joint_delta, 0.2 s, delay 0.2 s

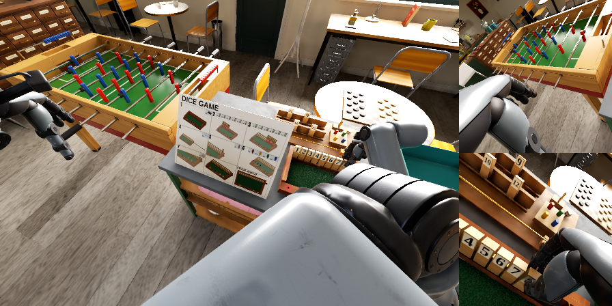R joints -39 21 52 119 41 -85 19, 144 -628 76, -12 26 -96, 52 -80 -29, 12, tips 17 31 123, 25 59 124, 6 60 125, -14 43 56. L joints 60 65 -39 134 61 -97 72, 516 123 354, 0 0 -100, -100 0 0, 96, tips 17 13 122, 29 -106 123, 6 -107 125, -18 -107 121. Torso joints 720. Base. Head -34 54. Camera 111 -41 625, 49 -33 -81, -56 -83 0

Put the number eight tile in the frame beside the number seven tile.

R506522513501514478509515t500491500i501510500m500510500r500498504 L500500500500500500500500 B500500500
